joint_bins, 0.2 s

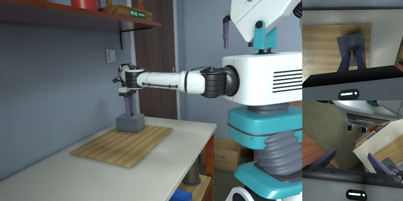R joints 157 15 -105 78 -28 108 -115, 298 -53 1255, 0 0 -100, 0 100 0, 128. L joints 95 55 -91 58 91 -94 -122, 543 482 907, 0 0 -100, 81 -58 0, 23. Torso joints 301. Base. Camera -634 627 1246, 95 -22 -22, -24 -97 -7

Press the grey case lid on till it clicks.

129 130 128 130 129 128 129 255 134 129 130 131 127 120 130 44 128 128 128 128
